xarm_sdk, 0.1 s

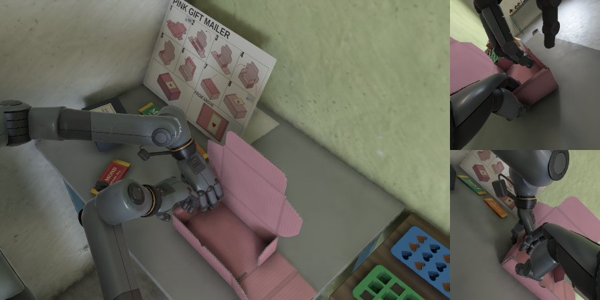R 467 31 104, 11 -1 -99, 99 10 11, 30, tips 17 24 123, 26 70 126, 6 70 124, -15 70 121. L 556 56 25, 0 0 -100, -2 100 0, 4, tips 17 -49 120, 26 -69 123, 6 -70 123, -15 -71 120. Base. Camera 137 -507 1024, 44 48 -75, 74 -68 0
right.set_servo_cartesian([467.2, 30.9, 103.6, 173.6, 1.0, 95.4])
right.set_gripper_position(265)
right.move_thumb(16.9, 23.6, 123.3)
right.move_index(25.6, 70.4, 125.8)
right.move_middle(5.6, 69.7, 124.4)
right.move_ring(-14.6, 69.7, 121.0)
left.set_servo_cartesian([556.4, 56.1, 24.5, -179.9, 0.0, -179.1])
left.set_gripper_position(36)
left.move_thumb(16.7, -48.9, 120.3)
left.move_index(25.6, -68.9, 123.3)
left.move_middle(5.6, -70.1, 123.0)
left.move_ring(-14.7, -70.8, 120.3)
base.move(0.0, 0.0, 0.0)

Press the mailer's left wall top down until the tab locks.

right.set_servo_cartesian([467.4, 30.5, 103.5, 174.0, 1.2, 95.5])
right.set_gripper_position(264)
right.move_thumb(17.0, 23.6, 123.3)
right.move_index(25.6, 69.5, 124.7)
right.move_middle(5.6, 69.8, 124.3)
right.move_ring(-14.9, 70.2, 121.0)
left.set_servo_cartesian([555.2, 56.3, 18.2, -180.4, -0.3, -179.1])
left.set_gripper_position(2)
left.move_thumb(19.8, -62.6, 113.4)
left.move_index(24.6, -59.4, 121.1)
left.move_middle(5.6, -64.8, 121.4)
left.move_ring(-14.8, -68.1, 120.2)
